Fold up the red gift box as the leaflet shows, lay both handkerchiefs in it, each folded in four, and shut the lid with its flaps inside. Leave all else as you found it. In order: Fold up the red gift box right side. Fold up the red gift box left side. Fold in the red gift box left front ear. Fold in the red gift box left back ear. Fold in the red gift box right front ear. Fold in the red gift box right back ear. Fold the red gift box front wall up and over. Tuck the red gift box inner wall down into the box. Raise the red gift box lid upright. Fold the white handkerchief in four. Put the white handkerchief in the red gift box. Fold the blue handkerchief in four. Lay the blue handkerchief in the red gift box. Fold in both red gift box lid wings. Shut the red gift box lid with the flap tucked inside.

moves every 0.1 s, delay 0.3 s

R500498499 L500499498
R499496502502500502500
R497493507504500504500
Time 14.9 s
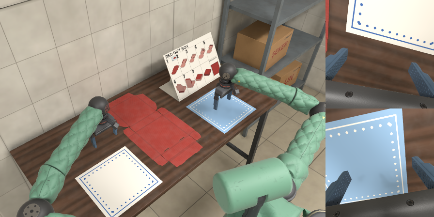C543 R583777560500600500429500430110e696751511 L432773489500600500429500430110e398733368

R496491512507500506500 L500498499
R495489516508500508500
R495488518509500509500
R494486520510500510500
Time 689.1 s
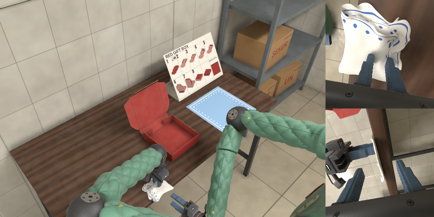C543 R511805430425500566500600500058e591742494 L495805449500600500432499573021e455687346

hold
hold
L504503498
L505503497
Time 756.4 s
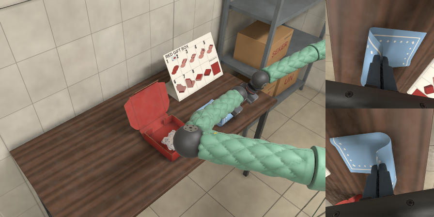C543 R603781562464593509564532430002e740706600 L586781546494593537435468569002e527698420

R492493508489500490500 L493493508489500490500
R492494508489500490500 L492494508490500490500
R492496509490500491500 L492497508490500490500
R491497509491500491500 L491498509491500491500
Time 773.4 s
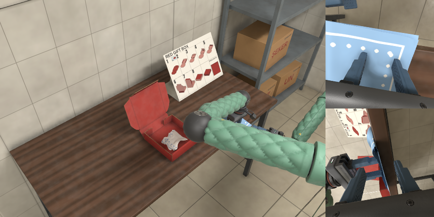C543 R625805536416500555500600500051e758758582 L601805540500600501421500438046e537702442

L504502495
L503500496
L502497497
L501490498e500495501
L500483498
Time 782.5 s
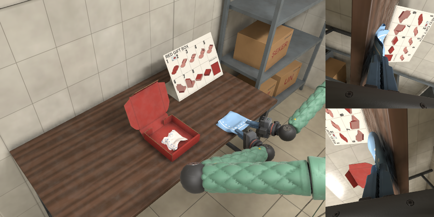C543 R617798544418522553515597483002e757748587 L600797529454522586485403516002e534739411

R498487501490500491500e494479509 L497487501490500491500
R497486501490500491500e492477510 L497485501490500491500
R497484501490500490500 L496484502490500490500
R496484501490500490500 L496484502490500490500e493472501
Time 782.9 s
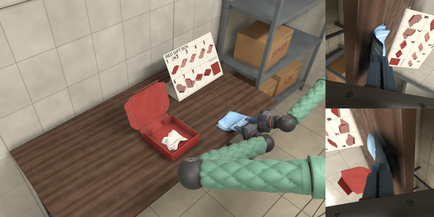C543 R616793545422539549527592470002e756741590 L599793530457539582473408529002e531731411

R496484502490500490500 L496484502489500491500
R495483502489500490500 L495482502489500491500
R495482502489500490500 L494482502489500490500
R494481502489500490500 L494481502489500489500
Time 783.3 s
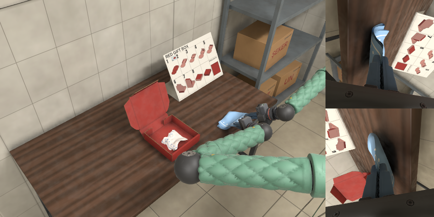C543 R615787546428556542539582458002e754732594 L598787531464555575461418542002e528722410

R494481502490500490500 L494481502490500490500
R493480502490500490500 L493481502490500491500e496471500
R492480502490500491500 L493480502490500491500
R491480501491500492500 L492480502491500491500
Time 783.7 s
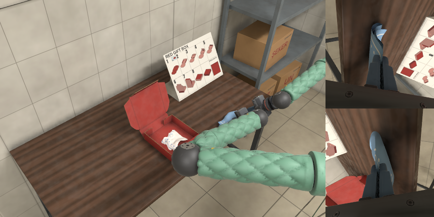C543 R612780548437571532549568446002e751722597 L595780532473571565450432554002e525710410

R490479500491500492500e482480504 L490479501491500492500
R488478499491500492500 L487478499491500492500
R485476498491500492500 L484476498491500492500
R483477496492500492500 L483477496492500492500
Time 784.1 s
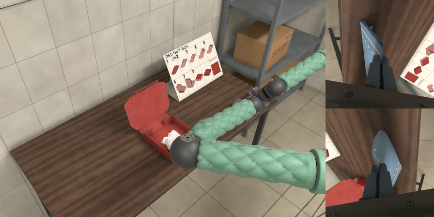C543 R609773549447582522557554438002e747714599 L592773534482582555442446562002e524699409

R481478495493500493500 L482477496493500493500
R480480494494500494500 L480480495494500494500e498486489
R479483495495500495500e471493499 L479484494495500495500e499488489
R478487495496500497500e471495498 L478488494496500497500
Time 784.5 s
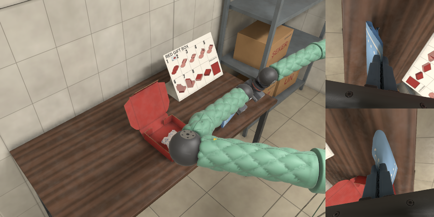C543 R603764548456589511562539432002e739706600 L586764533492589544437461567002e523689406

R478490495498500498500e473496498 L478490495497500498500
R477493494499499499500 L476493495
R475493495499499499500 L475492494499500499500
R473493495 L474493494499499499500
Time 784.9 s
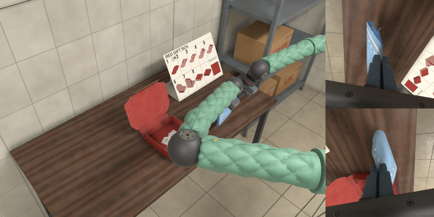C543 R594758546462592505564530430002e728702600 L577758532498592538435469570002e522683400

R472493494499500499500 L473493494499499499500
R472494493499499499500 L472494493499499499500
R472495493 L472495493
R471495493499499500500 L472496493499499500500e499501491
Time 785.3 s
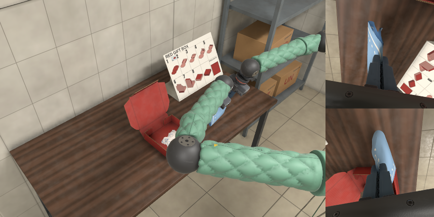C543 R583756545464593504566528430002e717701599 L566755530499593537434472570002e521683394

R471495494 L471496493499499500500e499501491
R472496495 L472496493e499503491
R472497494500500500500 L473497494e499504492
R472497494 L473497494500499500500e500502496
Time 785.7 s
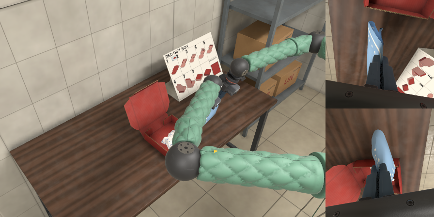C543 R570754542465594502567526431002e705701596 L554754527499594535433473570002e521683387

R474498495500499500500 L473497494
R474499495e470503488 L473498495
R473498494e469499487 L474498495
R473498493 L473499494
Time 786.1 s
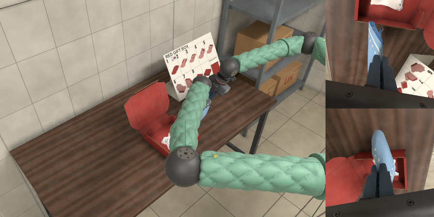C543 R558754540465594501567526431002e694700592 L541753524500594535432474569002e521682382

R472499493 L472500493
R472499493 L472500493
R472500493 L472500493
R473500494 L473500493
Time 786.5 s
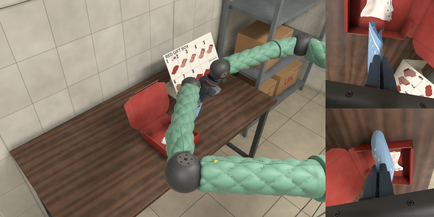C543 R546754537465594501568526431002e683700588 L529753522500594535432474569002e521683377

R474501493 L474500493e500504501
R475501494e472504482 L475501494e500503503
R477501495 L476500495
R479500496 L479501496
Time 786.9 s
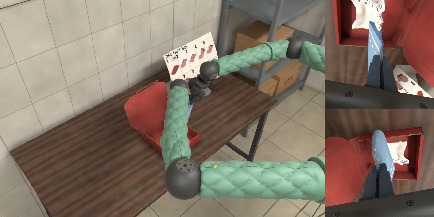C543 R534754534465594501568526431002e672701582 L517754519500594535432474569002e521685374

R480503496 L480503497
R482502498 L482502498
R484502499 L483501499
R486502500 L486502500
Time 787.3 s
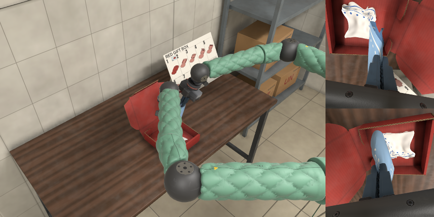C543 R524756532465594501568526431002e663701576 L507756517500594535432474569002e521685372

R488502501 L488502501
R490503502 L490502502
R492503503 L492503503
R493506503 L494506504
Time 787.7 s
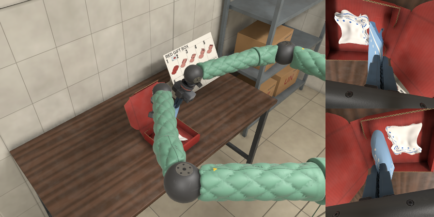C543 R516757532465594501568526431002e657702572 L500757516500594535432474569002e521687372

R494509504 L494509503e500507515
R495512504 L495512503500500501500e499508514
R496512503501500501500 L495512503501500501500e500510513
R497512503 L496513503
